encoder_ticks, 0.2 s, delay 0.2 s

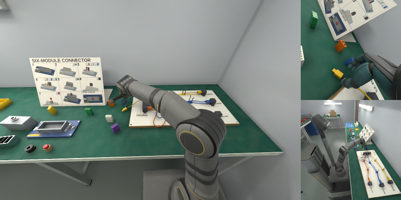R joints -11 14 31 87 -22 48 23, 467 293 54, -2 -4 -100, 90 43 -3, 36, tips 13 15 105, 18 62 105, 4 64 105. Torso joints 275. Base. Camera 23 156 475, 75 -2 -66, -3 -100 0
1920,2209,2398,3039,1798,2594,2311,36,13,15,105,18,62,105,4,64,105,275,0,0,2048

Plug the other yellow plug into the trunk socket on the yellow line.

1782,2242,2346,3077,1540,2627,2533,25,13,19,105,18,59,105,4,60,105,275,0,0,2048
